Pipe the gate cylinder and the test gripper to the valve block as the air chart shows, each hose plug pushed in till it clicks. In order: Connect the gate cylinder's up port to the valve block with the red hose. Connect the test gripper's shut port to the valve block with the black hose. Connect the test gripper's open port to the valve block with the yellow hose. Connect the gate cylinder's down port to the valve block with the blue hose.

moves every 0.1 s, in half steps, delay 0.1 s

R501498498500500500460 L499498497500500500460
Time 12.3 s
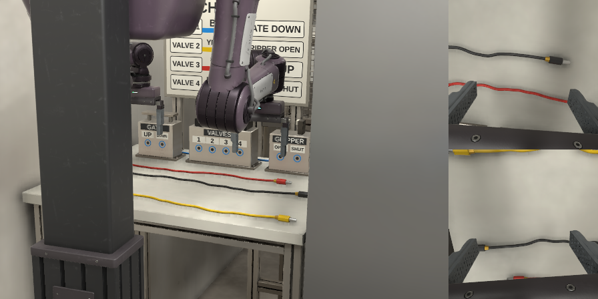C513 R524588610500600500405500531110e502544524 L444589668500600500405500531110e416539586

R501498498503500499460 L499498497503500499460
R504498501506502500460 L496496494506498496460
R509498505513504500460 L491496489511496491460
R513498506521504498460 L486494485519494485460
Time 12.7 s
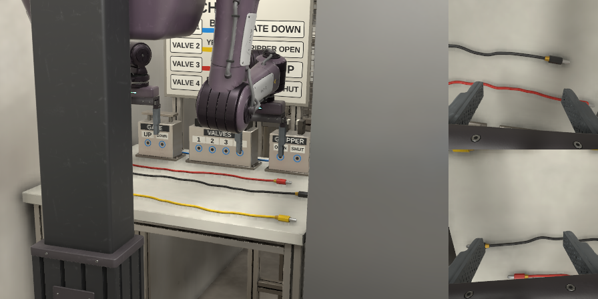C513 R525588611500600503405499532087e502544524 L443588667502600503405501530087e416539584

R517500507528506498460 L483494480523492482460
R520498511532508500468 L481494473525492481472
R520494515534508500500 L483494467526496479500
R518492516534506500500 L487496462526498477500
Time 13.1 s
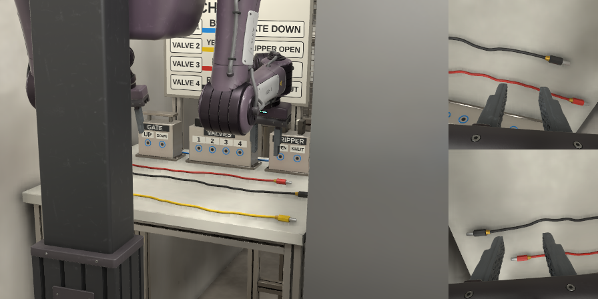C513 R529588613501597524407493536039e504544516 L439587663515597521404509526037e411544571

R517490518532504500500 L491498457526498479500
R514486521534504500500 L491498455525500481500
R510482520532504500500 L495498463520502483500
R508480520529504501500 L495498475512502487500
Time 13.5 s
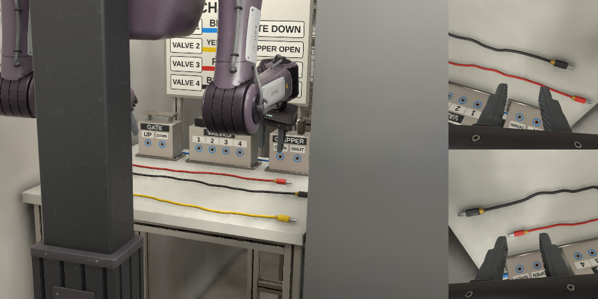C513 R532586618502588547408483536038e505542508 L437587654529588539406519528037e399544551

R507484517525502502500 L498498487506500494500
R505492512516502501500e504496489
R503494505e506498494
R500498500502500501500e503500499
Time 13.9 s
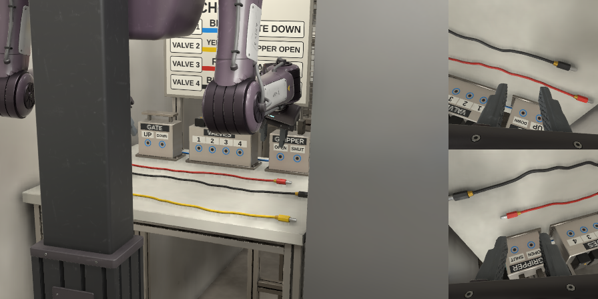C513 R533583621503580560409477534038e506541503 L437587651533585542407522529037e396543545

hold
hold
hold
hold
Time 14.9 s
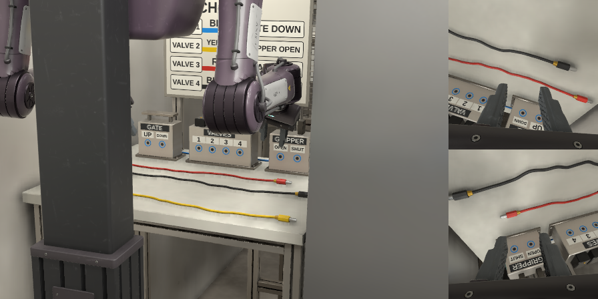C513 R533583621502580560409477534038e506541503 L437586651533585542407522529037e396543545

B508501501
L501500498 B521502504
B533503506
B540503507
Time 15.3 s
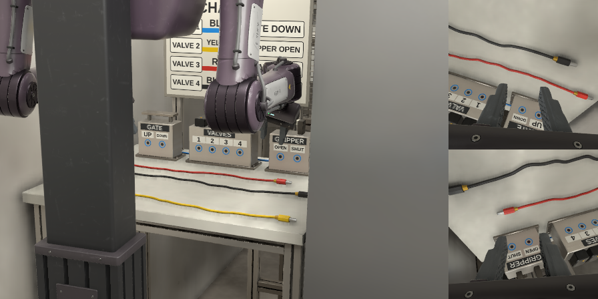C513 R534582626502580561409477533038e507541507 L437586655532584543407522528037e397543549

B542503507
B539503506
B530503505
B517502503
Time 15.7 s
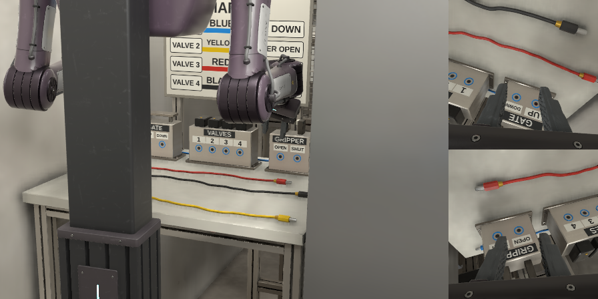C513 R536583647501580560408477532038e512541526 L439587675531585543406522526037e400543565

hold
hold
hold
hold
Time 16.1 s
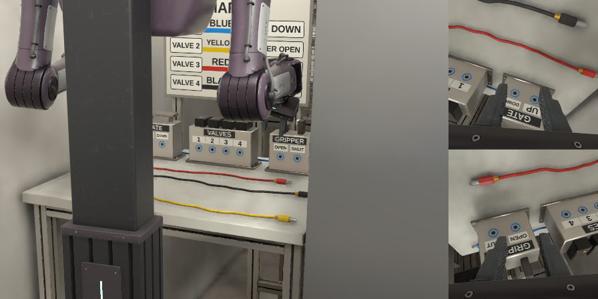C513 R536582648501580560408477531038e512541529 L438586675531584543406522526037e401543567

hold
hold
hold
hold
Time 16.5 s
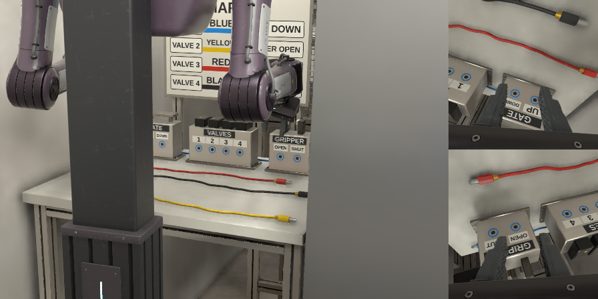C513 R536583649500580560408477532038e512541530 L439587677531585543406522526037e401543569

hold
hold
R501502503499504502500 L497502501500496500500
R500504506499512502500 L496506507497490501500
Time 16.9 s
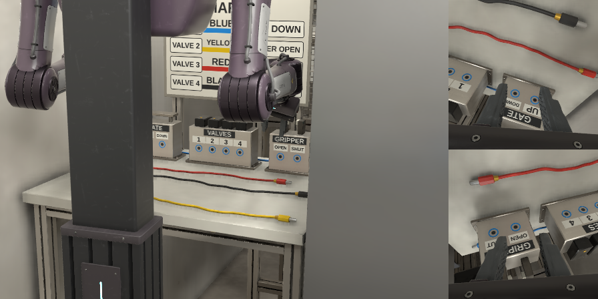C513 R536583649501580560408477532038e512541530 L439587676531585543406522526037e401543568

R499506508497520503500 L490508512495480503500
R499510508496528505500 L487510515493472502500
R501512511496534505500 L483514513493466502500
R501512509496536505500 L481516515493464502500
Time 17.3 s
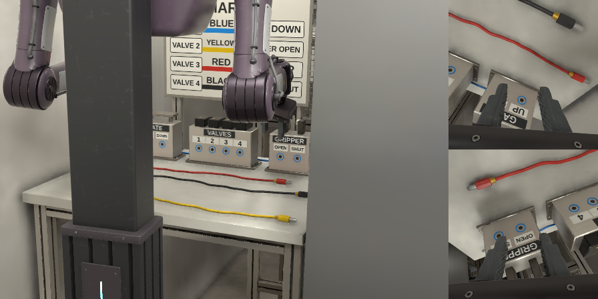C513 R536585651508582557416475548038e514541530 L436589679523587544403521508037e400543569

R501514509496536507500 L482516515492464504500
R501514511496536507500 L482516517492464504500
R501514511496536507500 L482516517494464504500
R501514509496536505500 L482516515492464504500
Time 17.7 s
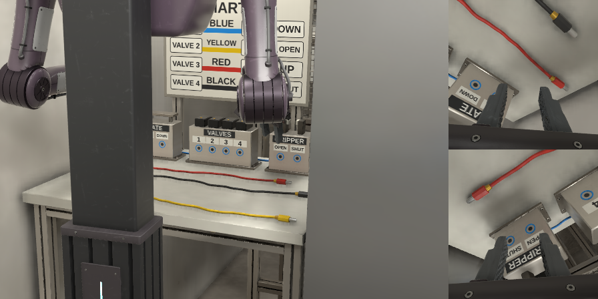C513 R536588654519584551434473570038e520543535 L432593683508590543404518480037e395543574

R502514507494536504500 L483516513493464502500
R503514505494536506500 L485516514493464502500
R502516501494536506500 L483516513492466504500
R501516498492536506500 L483514513492466504500
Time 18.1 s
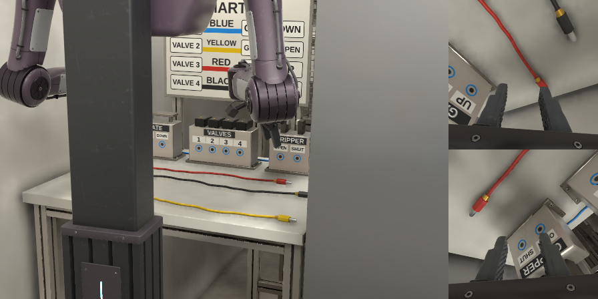C513 R537592656527587541457473586038e525544545 L429597687495592538413515453037e392543583

R501516496490536505500 L483514513492464504500
R502518494490536505500 L483514513492464504500
R503520490490536505500 L485516514493464502500
R502520486489534507500 L486516512493464502500
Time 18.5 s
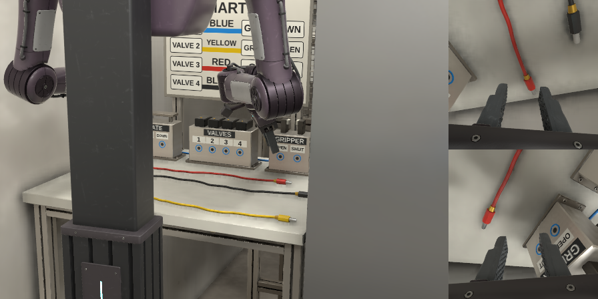C513 R537596655533591526483479596038e529544556 L425601690483594530428509431037e392542593

R504520482487534506500 L486514512492466504500
R502520480486534506500 L486514512492466504500
R504520480486534506500 L486514510493466502500
R503522478486534506500 L489512509493468502500
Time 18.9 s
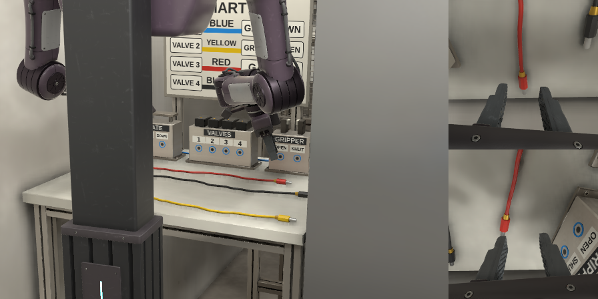C513 R538601652534594508510488599038e530542566 L422604694475595518450503414037e397541602

R501520477488532505500e504492528 L491508508495478503500
R500518479488528505500e504494520 L495504503497486501500
R501512484490520505500
R501506490495514503500 L499498497
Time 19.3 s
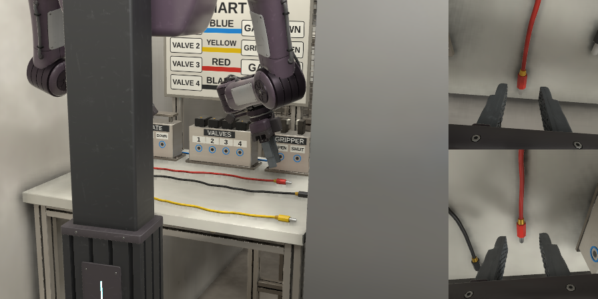C513 R538606648530595491532498595038e532540572 L420606695471595511464500407037e400540608

hold
R499500497
R499498497499500502500
hold
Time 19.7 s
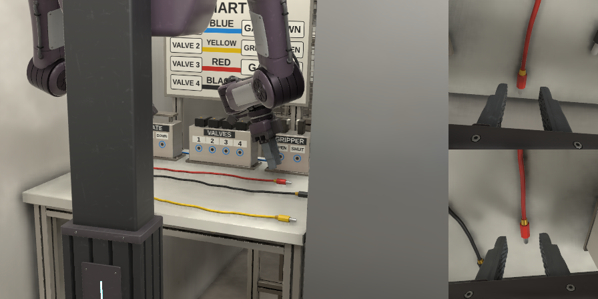C513 R538606647529595489537500593038e531540574 L420606695471595511464500407037e400540608

R501498498500500500500
R501500498500500500487
R503508497 L498508499
R507516498 L493522502
R509522499501500498500 L491534503
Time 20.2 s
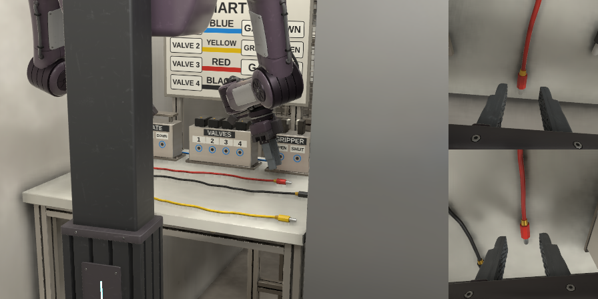C513 R538607647528595488537501593038e530540574 L420607695471595511463500407037e401540608

R509526499 L490542505500502500500
R509526497501502498500 L492534504
R509524499 L498520499
R507522498 L501508498
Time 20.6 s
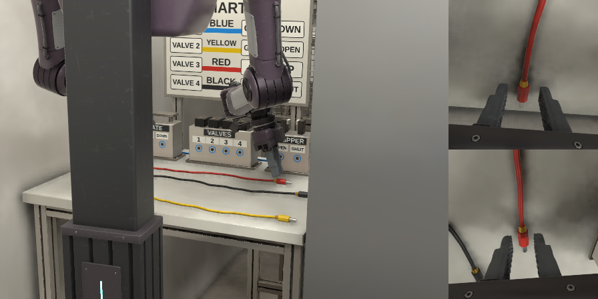C513 R540613647529595488537500593025e525541574 L418616697471595511463499407037e404540609

R503518497502500501500
R501508498
L499498496
hold
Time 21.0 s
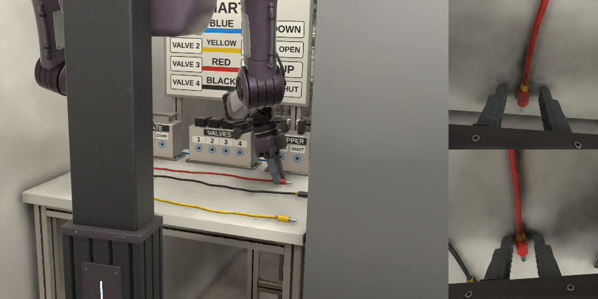C513 R541617647529595488538500593025e521542573 L418617697471595511463500407037e405540609

R501498498500500500475 L501498498500500500462
L501498498
hold
hold
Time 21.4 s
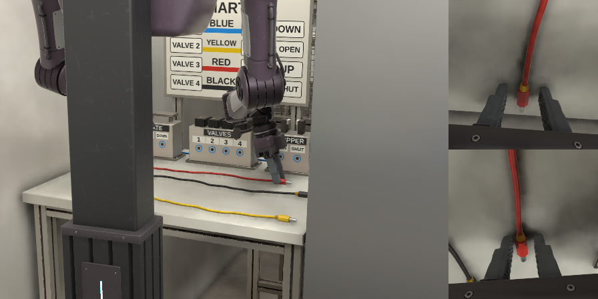C513 R541617647529595488538500593025e521542574 L418617697471595511463499407032e405540609

hold
hold
L501496498
R501488498 L501488498
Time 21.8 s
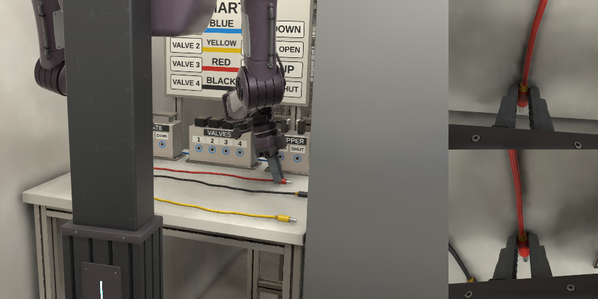C513 R541617647529595488538500593013e521542574 L418617697471595511463499407012e405540609

R501474498 L501476498
R501458498 L499458497
R501448496 L499446497
R501454498 L499454497
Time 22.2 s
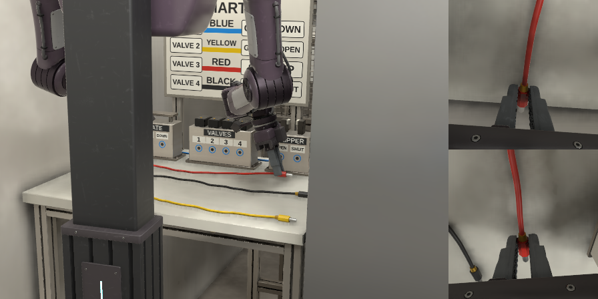C513 R541610647529595489537499593013e525541573 L418610697471595511463500407012e403540608

R501470498 L501470498
R501484498 L501484498
hold
L499498497
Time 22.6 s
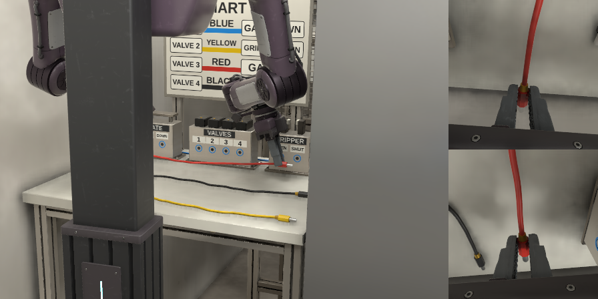C513 R541605647529595488538500593013e533540574 L418605697471595511463500407012e400540609

hold
hold
hold
R498496499500496500500 L501496498502504501500
R494494500500488500500 L503494497502512501500
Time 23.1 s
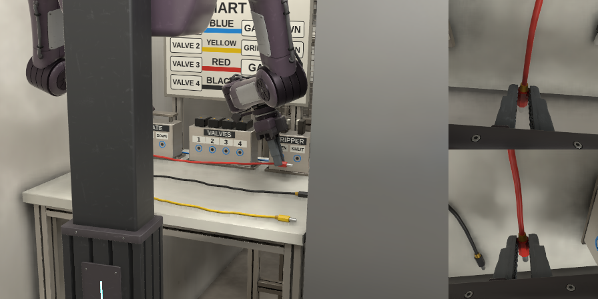C513 R541605647529595488538500593013e533540574 L418605697471595511463500407012e400540608

R487492502500478500500 L506492496500522500500
R480488504500470500500 L506488496500530500500
R477486507500466500500 L508486496500534500500
R476486509500464500500 L508486494500536500500
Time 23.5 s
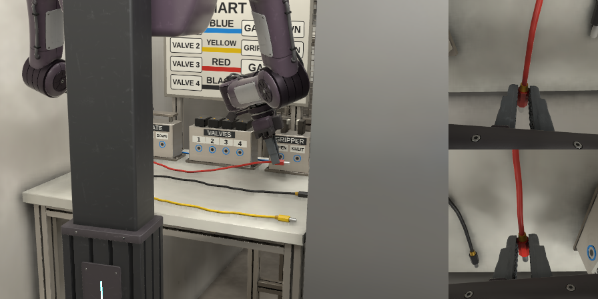C513 R539603648530595493523500597013e534540573 L419603696473595516449500414012e398541606

R478486510502462501500 L510486495500536500500
R476486509502462501500 L510486495500536500500
R472488508500464500500 L510486495500538500500
R470488509500464500500 L513488494500538500500
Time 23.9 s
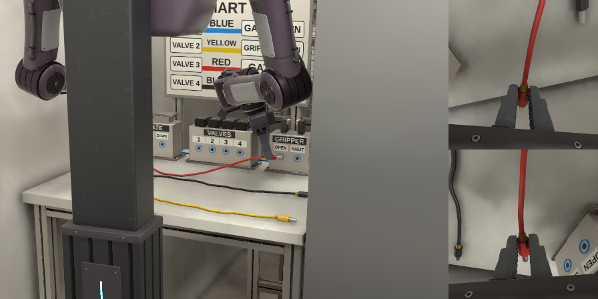C513 R533601651531595502495500600013e535541569 L421601696478595522427500431012e396542601

R467490512500462500500 L514490490500536500500
R462492513500462500500 L516492490500536500500
R456494513500462500500 L519494487500536500500
R451494516502462501500 L521496486501538498500
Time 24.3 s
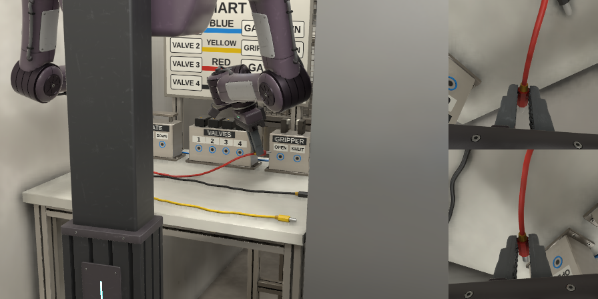C513 R526599654530595510467500594013e534541567 L423599694485595528411499455012e395542596

R446496516502462501500 L524500483501538498500
R442500517500464500500 L527504481500536500500e500502487
R437504520499464502500 L528508484500536500500
R434504523499462502500 L528510490500538500500
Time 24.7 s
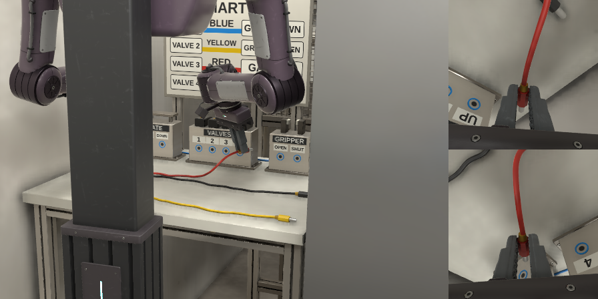C513 R514598657526595519441500581013e530542567 L429599691494595531402500482012e395543591

R434506523502462501500 L526514498500538500500
R441508525502462501500 L521516507500536500500
R461516531500464500500 L519516514500536500500
R480522538502464501500 L518516523501536498500
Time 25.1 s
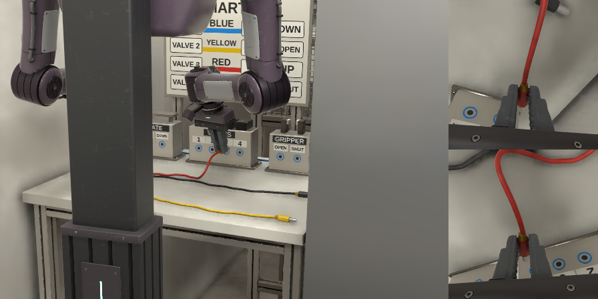C513 R500600663519595525420500560013e522543568 L434602691503595531401500511012e397544591

R499524542502468501500 L517514526501532498500
R511522539499476502500 L515510526500524500500
R513510531499486502500 L512506523500514500500
R510502520 L509500518
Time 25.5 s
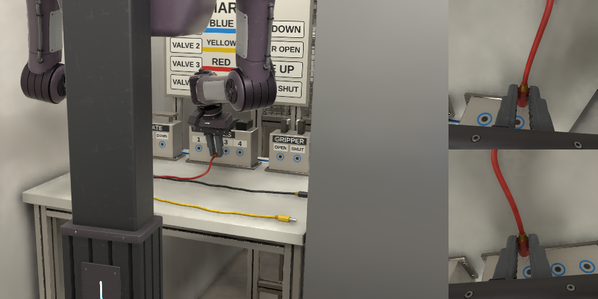C513 R498606672513595528408500540013e516542571 L438606697511595529406500534012e401543597

R506498508 L504496508
hold
hold
hold
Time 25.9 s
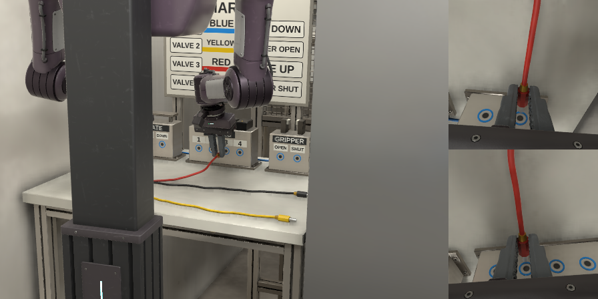C513 R499606676512595529407500538013e515542573 L439606700512595529407500536012e402543600

R503498499
R504498499
hold
hold
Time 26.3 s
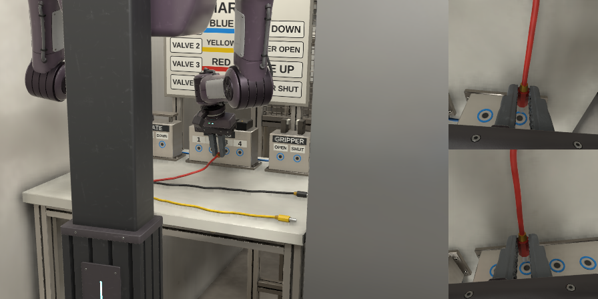C513 R500606676512595529408500538013e515542573 L439606700512595529407500536012e402543600

hold
R504500506 L504498506499502502500
R508500515 L508496513497502503500
R510498520500498500500 L509496518
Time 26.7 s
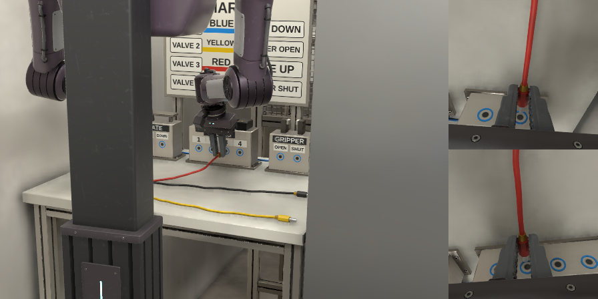C513 R500606677512595529408500538013e515542574 L439606701511595529407500537012e402542601

R508498520 L511498518
R508498520 L509498518
R509498518 L509496518
R511498518 L509496518
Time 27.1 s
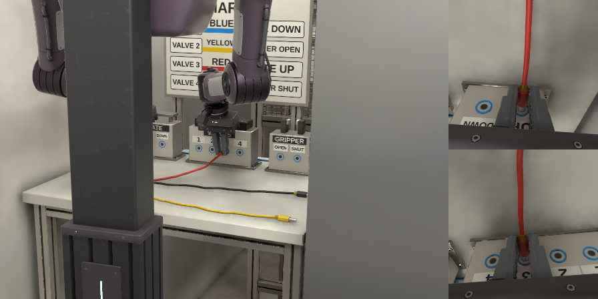C513 R502606681512595528407500537013e514540578 L441606705510596527407500537012e404541606

R512498523 L512496523
R513498525 L511496525
R514498528 L513496525
R512500527 L511496525
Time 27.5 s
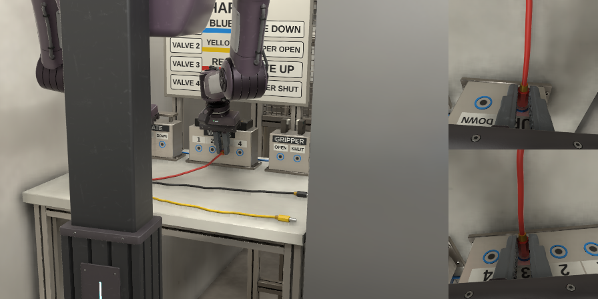C513 R503606684511596527407500537013e513539582 L441606707510596526407500537012e406540611

R510500520
R508500513 L506496513
R506500506 L503496503
R502500501 L501496496
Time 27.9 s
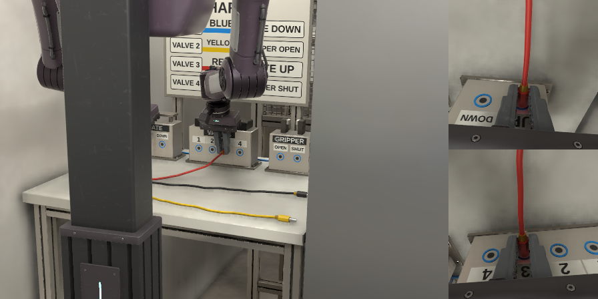C513 R503606684511596527407500537013e513538583 L442606708510596526407500537012e406539612

R502500494 L499496491
R502498494 L499496491
R502498494503500499500
hold
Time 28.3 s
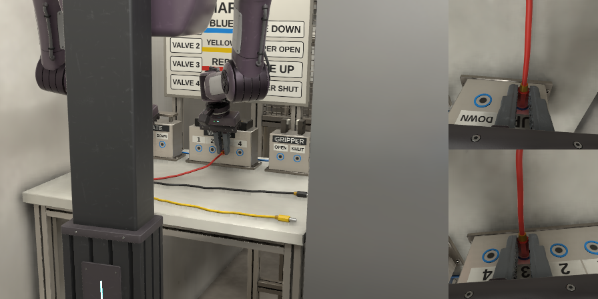C513 R503606684511595528407500537013e514539580 L442606708511596528407500537012e405540609

hold
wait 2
R501498492
R501498490
hold
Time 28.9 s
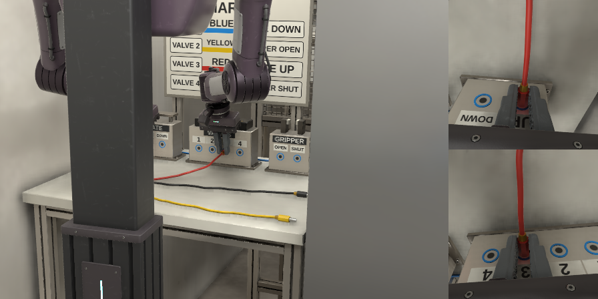C513 R503606684512595529407500537013e514540580 L442606708511595528407500537012e405540608

hold
L500496494
R501498492500502500521 L501496496499502502521
hold
L501496496500500500500
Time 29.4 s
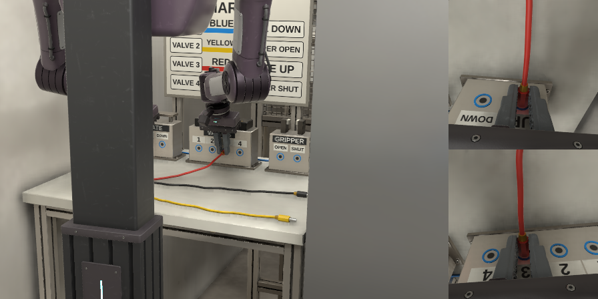C513 R503606684512595530407500537013e514540579 L442606708511596528407499537012e405540609

hold
hold
hold
R500496500 L500498500
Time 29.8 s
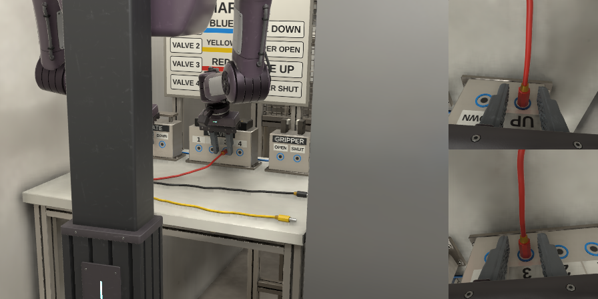C513 R503606683512595530407500537034e514540579 L442606707511595528407499537033e405540609

R499486496 L499486496
R500472487 L496472486
R505456472503506503500 L492458472500492500500
R513446458506516506500 L488450458501482498500
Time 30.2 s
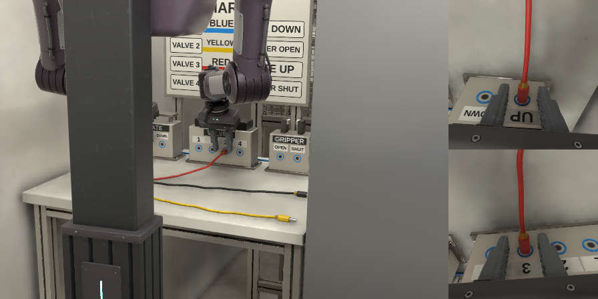C513 R503603682512595529407500538034e515540578 L441603707511596528407500537033e405541607

R527462454510524507500 L487462454503474499500
R537484455512530510500 L487484456503468499500
R541496456512532510500 L488496458501464498500
R543498459512532510500 L487500460501464498500
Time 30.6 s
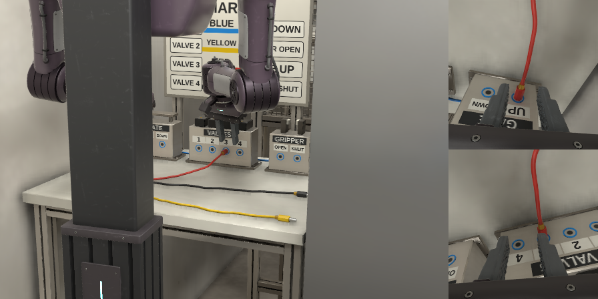C513 R508596673511593534415491552034e518543567 L439596698506595530402500520033e403543597

R543498457512534510500 L487502460501464498500
R540498454510534509500 L488502458501466498500
R539502451508534509500 L489502456501466498500
R541504452504536508504 L487504456500464500504
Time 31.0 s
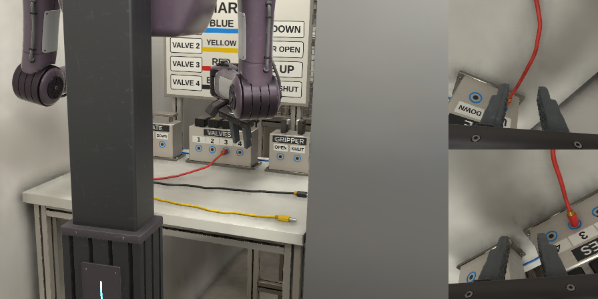C513 R517595664513591538432480570034e517545555 L436596689500595532400502492033e397544590

R539506451503536505500 L489506456498464499500
R539508451501536504500 L488508458498466499500
R539510450498536506500 L488510458498466499500
R537510449498534506500 L489512456497464501500
